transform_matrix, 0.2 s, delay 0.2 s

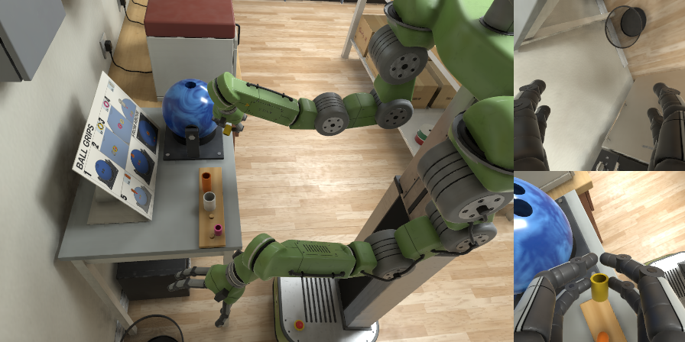R 484 -294 177, -6 -49 -87, -94 32 -11, 1, tips 18 -9 145, 18 9 144, -18 18 147, -18 -18 147. L 540 259 90, 57 8 -82, -77 41 -49, 126, tips 18 74 147, 18 -74 147, -18 -74 147, -18 74 147. Camera 475 542 933, -8 -64 -77, -100 2 9
right matrix: -0.332 -0.941 -0.062 0.484 -0.812 0.319 -0.490 -0.294 0.481 -0.112 -0.870 0.177; gripper: 0.001; thumb: 0.018 -0.009 0.145; index: 0.018 0.009 0.144; middle: -0.018 0.018 0.147; ring: -0.018 -0.018 0.147
left matrix: -0.296 -0.769 0.567 0.540 -0.911 0.406 0.076 0.259 -0.288 -0.494 -0.820 0.090; gripper: 0.126; thumb: 0.018 0.074 0.147; index: 0.018 -0.074 0.147; middle: -0.018 -0.074 0.147; ring: -0.018 0.074 0.147

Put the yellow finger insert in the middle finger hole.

right matrix: -0.644 -0.709 -0.289 0.483 -0.366 0.616 -0.697 -0.362 0.672 -0.343 -0.656 0.222; gripper: 0.000; thumb: 0.018 0.000 0.141; index: 0.018 -0.004 0.138; middle: -0.018 -0.005 0.137; ring: -0.018 0.005 0.137
left matrix: -0.296 -0.769 0.567 0.540 -0.911 0.406 0.075 0.259 -0.288 -0.495 -0.820 0.090
